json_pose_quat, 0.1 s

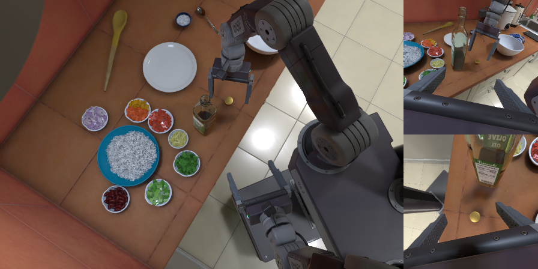R 186 -476 88, 13 34 -93, 82 -56 -10, 110. L 250 -207 224, -8 -84 -54, -100 10 0, 110. Camera 422 -152 1144, -9 -22 -97, -92 38 0
{"right": {"position": [0.186, -0.476, 0.088], "rotation": [0.126, -0.872, -0.453, -0.137], "gripper": 0.110}, "left": {"position": [0.250, -0.207, 0.224], "rotation": [0.354, 0.590, -0.650, 0.323], "gripper": 0.110}}

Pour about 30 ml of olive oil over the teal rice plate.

{"right": {"position": [0.195, -0.471, 0.106], "rotation": [0.150, -0.891, -0.338, -0.264]}}
